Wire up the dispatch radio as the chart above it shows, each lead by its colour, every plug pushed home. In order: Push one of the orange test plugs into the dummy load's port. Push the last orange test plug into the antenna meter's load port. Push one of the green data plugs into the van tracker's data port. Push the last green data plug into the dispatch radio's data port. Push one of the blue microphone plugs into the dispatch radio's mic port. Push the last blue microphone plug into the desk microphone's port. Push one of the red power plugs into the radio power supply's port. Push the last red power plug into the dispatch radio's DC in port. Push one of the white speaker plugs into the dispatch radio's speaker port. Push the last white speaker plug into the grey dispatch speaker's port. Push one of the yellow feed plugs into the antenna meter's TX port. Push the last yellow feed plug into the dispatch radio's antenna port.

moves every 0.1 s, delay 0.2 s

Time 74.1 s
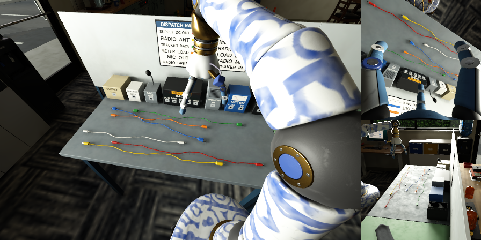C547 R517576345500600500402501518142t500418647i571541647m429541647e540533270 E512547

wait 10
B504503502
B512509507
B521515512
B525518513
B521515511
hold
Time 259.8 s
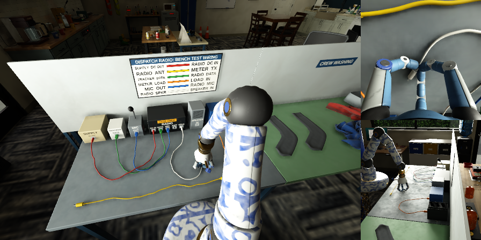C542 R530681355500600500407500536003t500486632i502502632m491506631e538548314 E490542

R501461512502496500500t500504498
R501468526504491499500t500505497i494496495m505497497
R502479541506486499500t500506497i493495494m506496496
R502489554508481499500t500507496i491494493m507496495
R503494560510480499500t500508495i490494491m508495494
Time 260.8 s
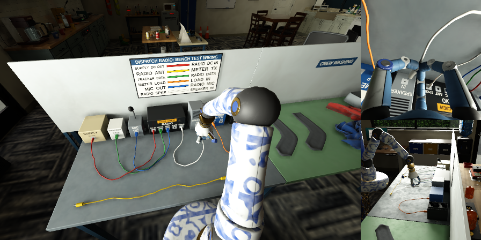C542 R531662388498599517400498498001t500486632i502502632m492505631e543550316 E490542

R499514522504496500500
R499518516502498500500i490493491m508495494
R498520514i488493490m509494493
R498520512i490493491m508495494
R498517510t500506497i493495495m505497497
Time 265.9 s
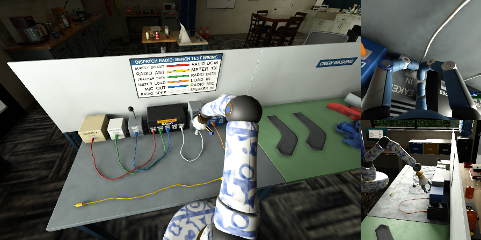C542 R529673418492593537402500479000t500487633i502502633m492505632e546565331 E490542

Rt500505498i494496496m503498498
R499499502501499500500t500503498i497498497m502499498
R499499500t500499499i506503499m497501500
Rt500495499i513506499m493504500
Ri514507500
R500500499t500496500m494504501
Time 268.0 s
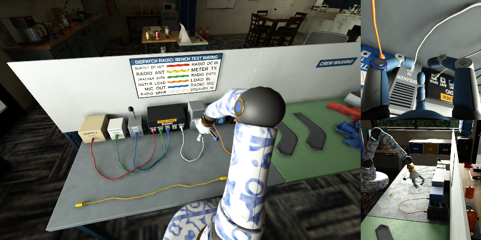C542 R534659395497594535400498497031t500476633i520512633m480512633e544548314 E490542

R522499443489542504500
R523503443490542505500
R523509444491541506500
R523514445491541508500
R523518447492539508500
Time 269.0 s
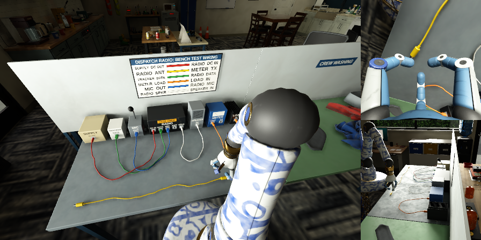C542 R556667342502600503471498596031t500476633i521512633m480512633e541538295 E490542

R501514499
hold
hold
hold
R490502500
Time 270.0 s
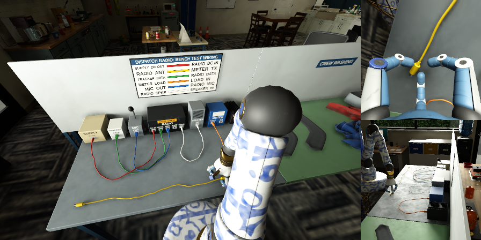C542 R552678338500600500479500598031t500476633i520512633m480512633e542542303 E490542

Rt500504500i496497500m505498500
Rt500503500i496497500m505498500
Rt500503500i496497500m504498500
Rt500499500i495498500m504497500
Ri495498500m500499500
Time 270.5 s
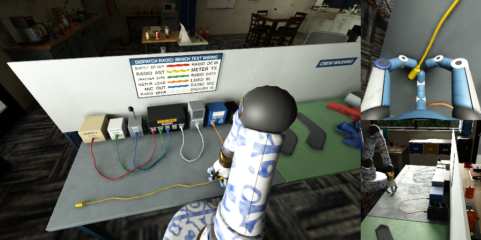C542 R552681338500600500479500598018t500483633i515508633m486509633e543544306 E490542

Ri495498500
Ri495497500
Ri496497500
Ri496497500
Rt500502499i498499498m502498498
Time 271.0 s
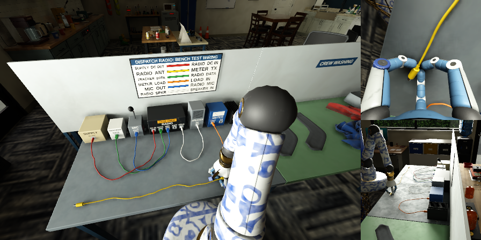C542 R552681338500600500479500598013t500482633i509505633m487508633e543544306 E490542

Rt500505498i495497496m506496496
hold
Rt500504498
Rt500505498i496497497m505496498
R500498500t500507497i494497496m507495496
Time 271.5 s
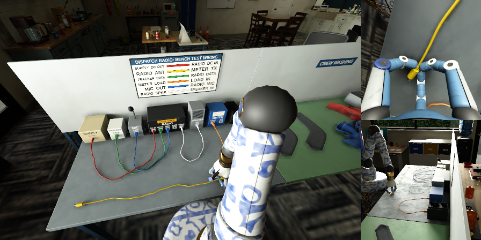C542 R552681338500600500479500598006t500484632i504503631m490507631e543544306 E490542

R500490500
R500480500i494496496
R501468503501498499500t500507497
R503461509501494498500i494496495
R507465523502486496500t500507496i493495494m507494495
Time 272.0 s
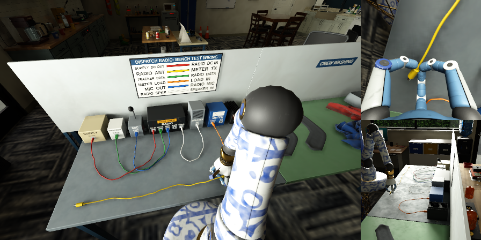C542 R552677338500600500479500598004t500485632i503503631m491507631e542542302 E490542

R511474537503478495500t500508495i492495493m508493494
R514485549504471493500t500509494i491494492m509493493
R515491554505467492500i490494492m510493493
R516494557506465492500
R518495558507465492500
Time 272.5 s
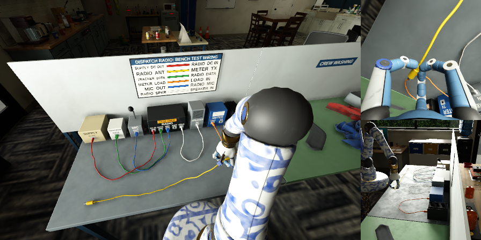C542 R556662353506600506451498587004t500485632i503503631m491507631e540539296 E490542

R518497558508464493500
R518499558509464494500
R519501558510464496500
R519502557511465497500
R518504554511467498500
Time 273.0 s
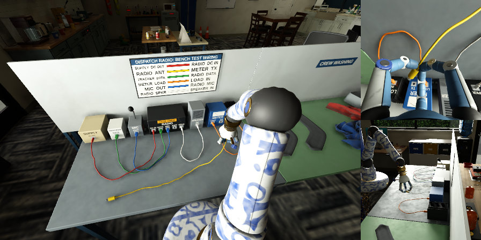C542 R565660386508597524406500535004t500485632i503502631m492507631e548546308 E490542

R516507550510471498500
R512510540508479499500
R508512529505486499500
R503514520504491500500
R501517516503495500500t500508495i492495493m508493494
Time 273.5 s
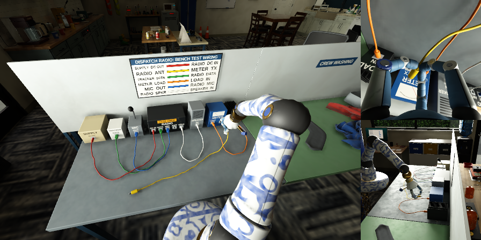C542 R572663411495592538401501486004t500485632i503502631m491507631e566559319 E490542

R500520514502498500500t500507496i493495494m507494495
R498521513i493496495
R498520511
R499517508
R499510505
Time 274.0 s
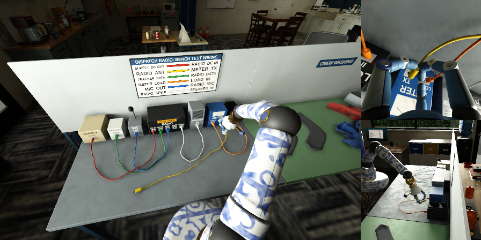C542 R572672419492591540402501479004t500485633i503502631m491507632e571570326 E490542

hold
R500500500
hold
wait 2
R499500504498499500500
R498500507496498499500
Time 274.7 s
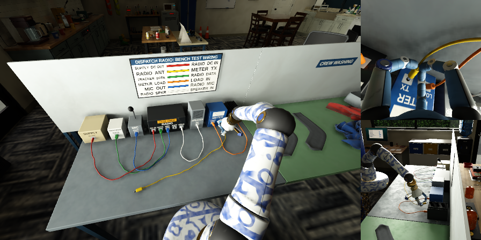C542 R571677421493591541402502479004t500485633i503502632m491507632e571573329 E490542

R497500506496498499500
hold
R500500500
hold
hold
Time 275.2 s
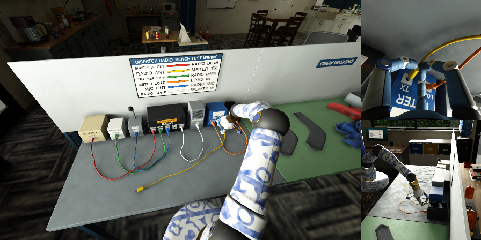C542 R571677423493593536403502477004t500485633i503502632m491507632e569576331 E490542

hold
R500499501
R501498502
R500499503
R499500503
R498501504
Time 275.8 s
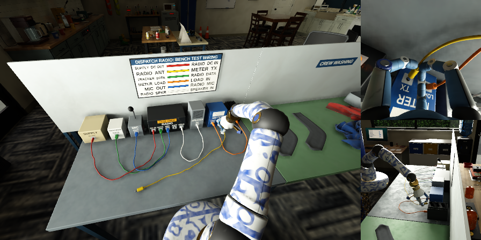C542 R571677424493593536403502477004t500485633i503502632m491507632e569576331 E490542

R498501504
R499500504500499500500
R500499504
R500499503500500500500
R499497502t500508495i492495493m508494494
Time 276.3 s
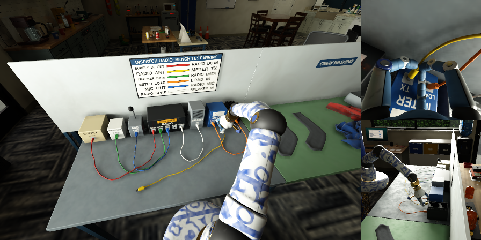C542 R570677426493593536403502476004t500485633i503503632m491507632e569578333 E490542

R499495502t500509494i491494492m509493493
R499493502t500510494i490494491m510492492
R499493503
R499492503
R499492503
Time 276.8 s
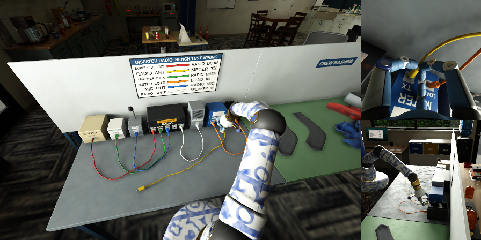C542 R570676426493593536403501476004t500485633i504502632m492507632e568578333 E490542

R499493503
R499495503i490494492
hold
hold
Rt500512492i488493490m511492491
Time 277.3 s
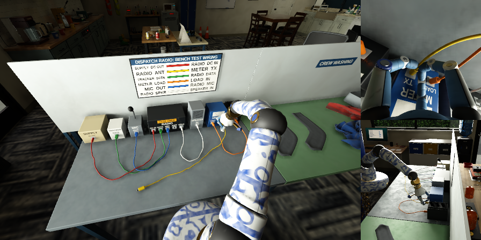C542 R570674426493593536403501476003t500485633i503502631m493506631e568576332 E490542

R498498502503500501500t500514491i487492488m513491489
R497497502506500501500i486492488
R497497504
R497497506m513490489
R497498508501499500500t500514490
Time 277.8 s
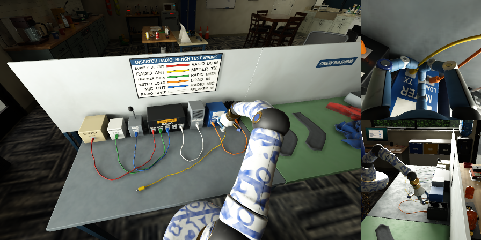C542 R570673426492591540403501477002t500485633i503502631m493506631e569575331 E490542

R497498509
R497497509
R496497510
R496496512
R500501501500500500500
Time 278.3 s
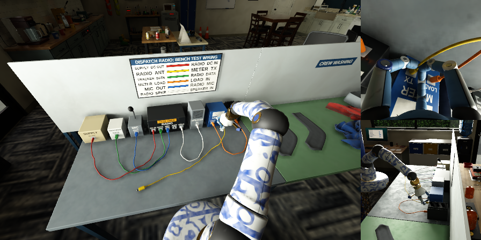C542 R570673428491591540403501477002t500485633i503502631m493506631e569576332 E490542

hold
hold
R499499502
hold
hold
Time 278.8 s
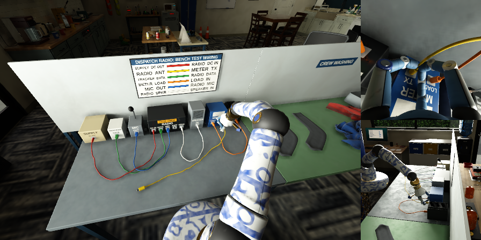C542 R570674427491591540403501477002t500485633i503501631m493506631e569576331 E490542

R499500501
R500500500t500510493i491495492m508493492
R500500499t500502497i504502499m498499498
Rt500495499i514508501m490504501
R500500498t500494500i516509502m488504502
R499499498t500494500i515509503m487505503
R499499497t500497500i507504501m489504502
R499498496i501501500m492503501
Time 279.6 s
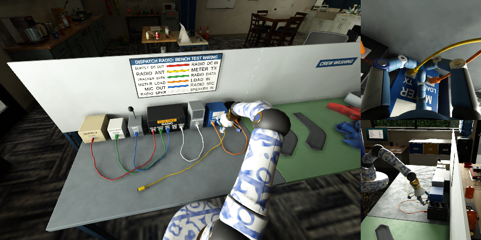C542 R570674426491591540403501476016t500481632i513507631m488508631e570576331 E490542

R500497495t500501500i499499500m494502501
R500495495t500501500m498500500
R500490494m503499500
R499485492t500497500i502501500m502500499
R501483487
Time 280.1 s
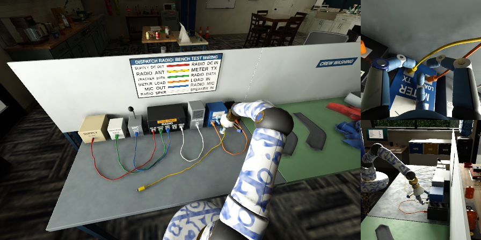C542 R570672424491591540403501477029t500479633i519511632m477512633e570574329 E490542

R502484482
R500482474499498500500
R494479467499495499500
R481482462498490498500
R468488462496485498500
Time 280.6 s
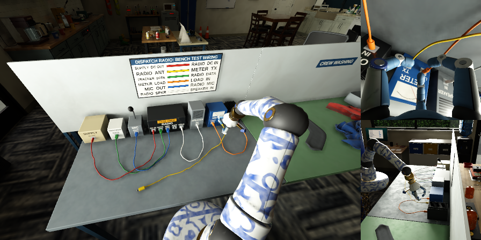C542 R570664416491591540403501476031t500476633i520512633m479512632e570565322 E490542

R457493463495481497500
R451495464495478497500
R449496464495477497500
R449497465495477497500
R448498465494477497500
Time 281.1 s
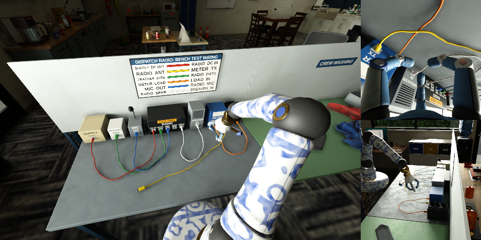C542 R551658395485594531415504447032t500476633i520512633m479512632e566552310 E490542

R448497465494478497500
R448497465495478497500
R448498465495477497500
R448500464496477497500
R448502465496478497500
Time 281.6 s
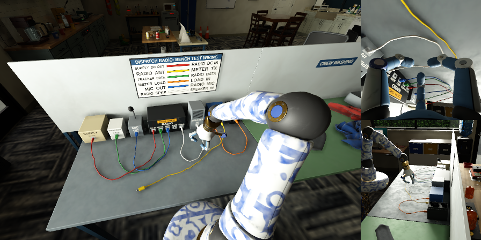C542 R525657375482597516442503418032t500476633i520512633m479512632e558546304 E490542

R448504465497478496500
R449507465498478495500
R449508464499478495500
R449508464499478496500
R449509464499479496500
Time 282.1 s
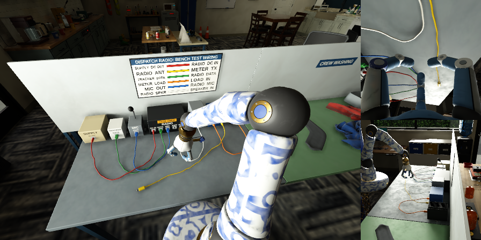C542 R502658358486599506475502403032t500476633i520512633m479512632e547543304 E490542

R449509465500479495500
R449509465500478495500
R450508465499479495500
R453510467499480496500
R457512470499482496500
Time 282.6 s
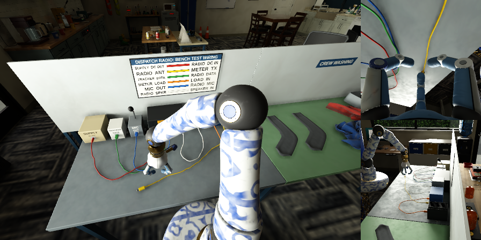C542 R473663337495600501518502402032t500476633i520512633m479512632e532545309 E490542

R467515477500486497500
R479518485500491499500
R490519493
R497518498500499500500
R500511500
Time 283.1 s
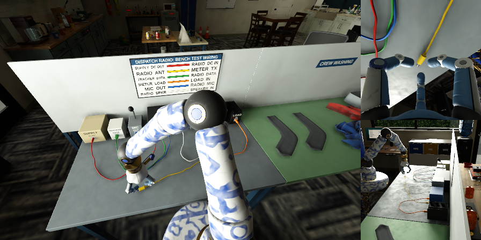C542 R457671324500600500542500409032t500476633i520512633m479512632e516552316 E490542

R501504500
hold
hold
R509502500500498501500
R518506500500497501500
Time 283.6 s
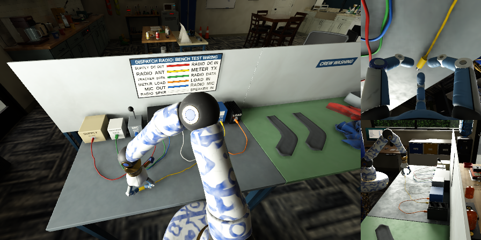C542 R456675324501600500543500410032t500476633i520512633m479512632e513555318 E490542

R515510500
R505513500500499500500t500503500i498499500m502499500
R500512500t500505500i496498500m504498500
R500507500t500505500i496498500
Rt500504500i496498500m504498500
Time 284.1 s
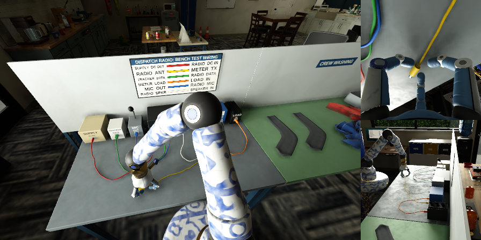C542 R461679324500600500545500411031t500477633i520512633m479512632e515555319 E490542

Rt500503500i496497500m504497500
R500500500t500503500i496497500m504497500
Rt500504500i496497500m504497500
Rt500499500i495498500m499500500
Ri495498500m499500500
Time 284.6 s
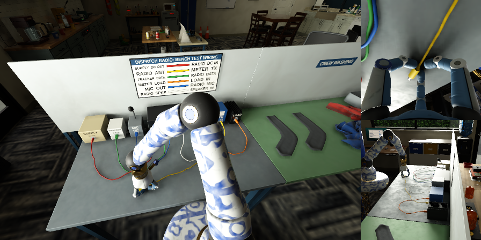C542 R461681324500600500545500411017t500483633i514507633m485509633e514556319 E490542

Ri495498500
Ri496497500
Ri496497500
Rt500501499i499499499m501499499
Rt500505498i496498496m506497497
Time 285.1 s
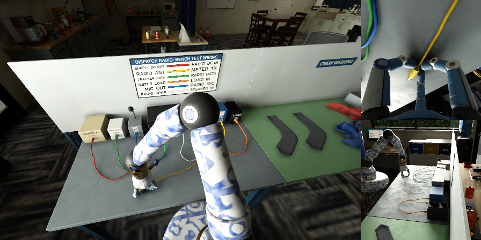C542 R461681324500600500545500411013t500482633i507504633m485509633e514556319 E490542

Rt500508496i492496493m510494494
Rt500505497i495497496m506496496
Rt500504498m504497498
R500498500t500505497i495496496m504497497
R500490500t500506497i494496496m505496497
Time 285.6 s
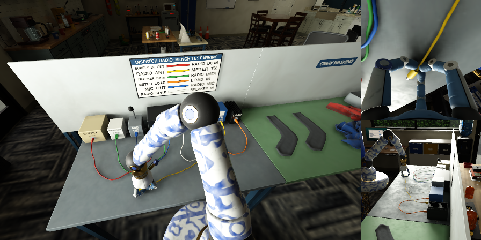C542 R461681324500600500545500411005t500485631i504503630m490507630e514556319 E490542

R501480501
R502468503500502500500t500506497m506496496
R505461509500506501500t500507497i493495495
R511465521500515503500t500507496i493495494m506495495
R517475534500524504500t500508496i491494493m507494495
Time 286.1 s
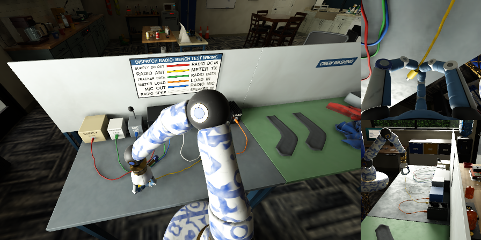C542 R461673325500600500544500410005t500485632i504503631m490507630e518552316 E490542

R522485545499531506500t500509495i490493492m508493494
R525491552500535507500
R527494554501538507500
R527496554502538506500
R527498554503538506500
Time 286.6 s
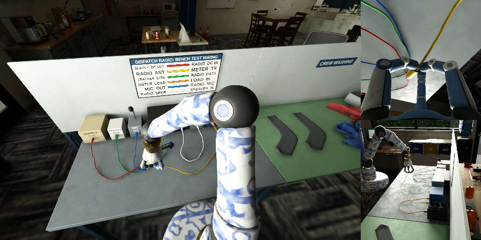C542 R471661346490599503495502400003t500486632i503503631m492506630e530547312 E490542

R526499555504538506500
R526500554505538505500
R526502553506538504500t500509495
R524505552506537504500
R521507549506534503500
